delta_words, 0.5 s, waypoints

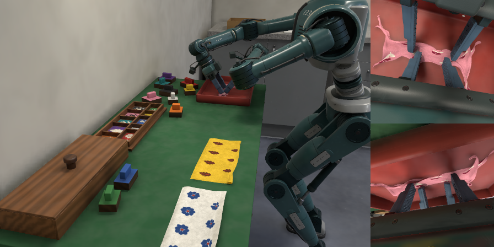R 165 468 1477, 54 83 -13, 24 0 97, 71. L 189 467 1472, -57 81 15, 25 0 97, 42. Base. Camera 490, 0 40 92, 100 0 0

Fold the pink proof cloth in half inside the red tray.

R down 23 away 1 tipleft 1 close 1 L right 15 down 20 near 5 tipnear 1 ccw 1 tipright 3 open 3 B500500500
